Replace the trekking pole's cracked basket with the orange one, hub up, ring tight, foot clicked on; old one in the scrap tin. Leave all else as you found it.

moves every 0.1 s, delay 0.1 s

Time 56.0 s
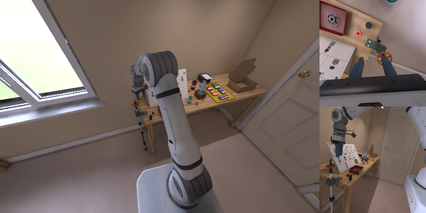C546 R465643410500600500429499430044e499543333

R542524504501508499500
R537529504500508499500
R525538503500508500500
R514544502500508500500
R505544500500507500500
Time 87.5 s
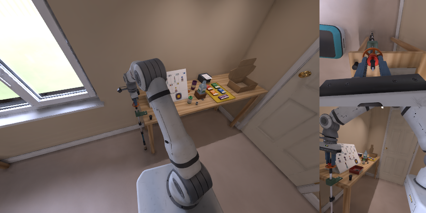C546 R450655408500600500460500592027e490550337

R500500500500501500517
hold
hold
hold
hold
hold
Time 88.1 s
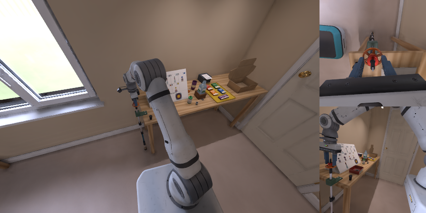C546 R450655409500600500461500592043e490550337

R500499500500499500500
R500496500500497500500
R500492499500494500500
R500487499500490500500
R500484500500487500500
R500482500500485500500
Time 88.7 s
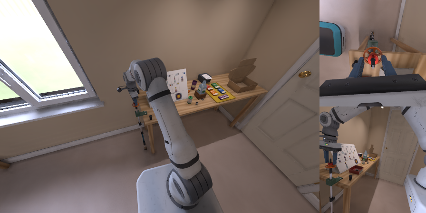C546 R450652408500600500453500588044e490549337

R501482500500485500500
R501482500500485500500
R501482500500485500500
R502482498500484500500
R505483497500483500500
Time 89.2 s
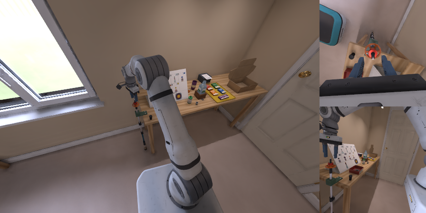C546 R450642409500600500431500572044e492546334

R513492495500483500500
R519502493500482500500
R524510491500481499500
R526513490500481499500
R527515489500481500500
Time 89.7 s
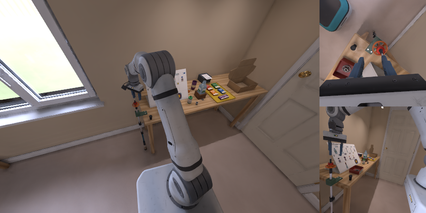C546 R457640406500600500411500545044e497541330

R527515489500481500500
R527516489500481500500
R526516490500481499500
R525516490500481499500
R521518491500481500500
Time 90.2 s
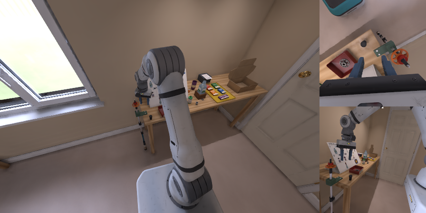C546 R472648400500600500401500511044e503538328

R517522493500481500500
R512525496500481499500
R507528498500481499500
R503530499500481500500
R501532500500483500500
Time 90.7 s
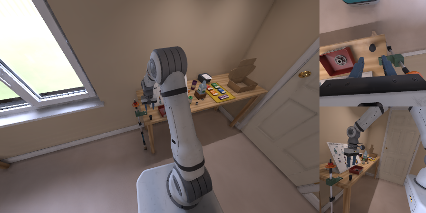C546 R480661397500600500403500476044e504539332

R500532500500486500500
R500528500500491500500
R500521500
R500511500
hold
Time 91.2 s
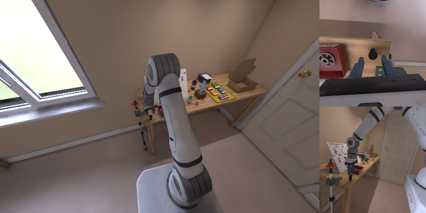C546 R480676397500600500410500456044e502547339

hold
hold
R500506500
R500512500
R500516500
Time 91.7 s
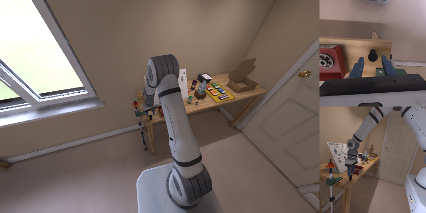C546 R480678397500600500410500456044e501548340

R500517500
R500515500
R500511499
R500505499
R500501500
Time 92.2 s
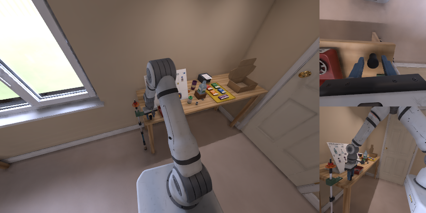C546 R480686396500600500410500456044e500552344

hold
R500500500500500500477
hold
hold
hold
hold
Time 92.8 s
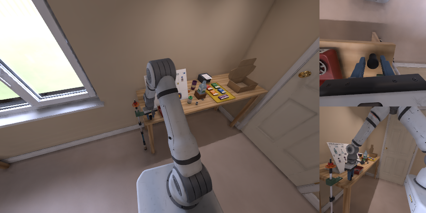C546 R480686396500600500410500456038e500552344

hold
hold
hold
R500500500500500500497
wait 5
R500490500
R500479500
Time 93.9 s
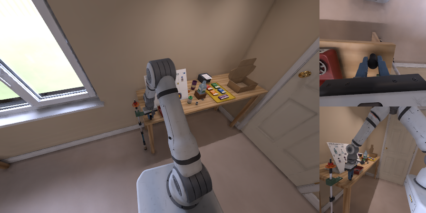C546 R480686396500600500410500456023e500552344

R500465499
R500456499
R500449500
R499446500
R494446502
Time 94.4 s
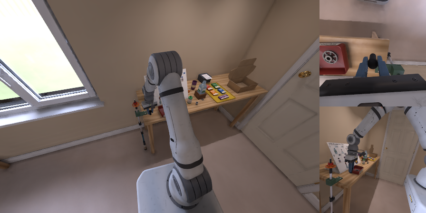C546 R480667396500600500410500456023e503542335

R487448504
R477453509
R468459513
R461467516
R456475517
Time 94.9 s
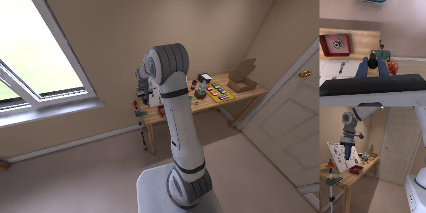C546 R470641400500600500410500456023e503536326

R456483517
R460491515
R474503510
R489512504
R498510501
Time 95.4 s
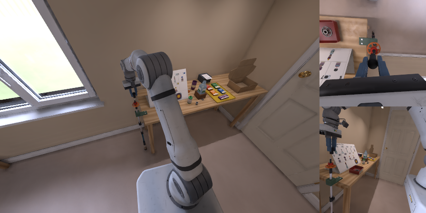C546 R450634408501600500410500456023e494544332

R500504500
hold
hold
R501506500
R501512500500500500490
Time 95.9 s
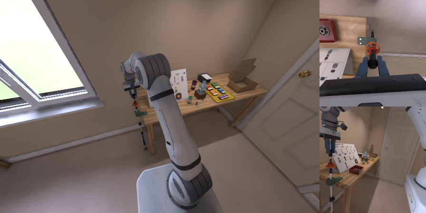C546 R450636409500600500410500456023e493545333

R500516500500500500490
R500517500500500500490
R500515500
R500513500
R500509500
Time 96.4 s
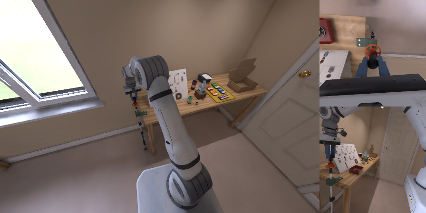C546 R450645409500600500410500456024e492547335

R500507500
R500508500
R500509500
hold
hold
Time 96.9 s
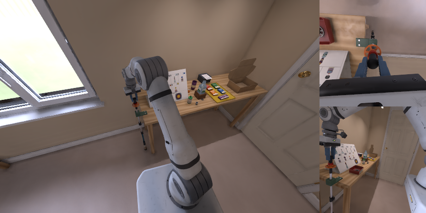C545 R449646409500600500410500456025e491548336

R501505500
R501502500
R501500500
R501497500
hold
hold
